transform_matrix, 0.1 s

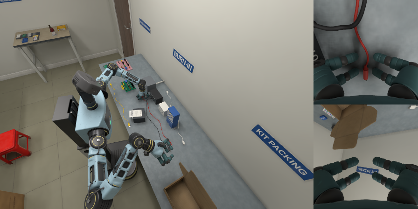R 464 -387 393, 77 -28 -58, 24 96 -14, 25, tips 19 -20 109, 19 20 109, -19 20 109, -19 -20 109. L 417 386 -8, 0 0 -100, -97 -24 0, 26, tips 19 21 109, 19 -21 109, -19 -21 109, -19 21 109. Base. Camera 311 -620 1146, 16 61 -78, 97 -23 2
right matrix: -0.592 0.240 0.770 0.464 0.030 0.961 -0.276 -0.387 -0.806 -0.140 -0.576 0.393; gripper: 0.025; thumb: 0.019 -0.020 0.109; index: 0.019 0.020 0.109; middle: -0.019 0.020 0.109; ring: -0.019 -0.020 0.109
left matrix: 0.239 -0.971 -0.003 0.417 -0.971 -0.239 0.000 0.386 -0.001 0.003 -1.000 -0.008; gripper: 0.026; thumb: 0.019 0.021 0.109; index: 0.019 -0.021 0.109; middle: -0.019 -0.021 0.109; ring: -0.019 0.021 0.109
base: 0.000 0.000 0.000

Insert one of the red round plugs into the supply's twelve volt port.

right matrix: -0.592 0.240 0.770 0.464 0.029 0.961 -0.277 -0.387 -0.805 -0.141 -0.576 0.393; thumb: 0.019 -0.020 0.108; ring: -0.019 -0.021 0.109
left matrix: 0.239 -0.971 -0.003 0.416 -0.971 -0.239 0.000 0.386 -0.001 0.003 -1.000 -0.011; middle: -0.019 -0.020 0.110; ring: -0.019 0.022 0.109
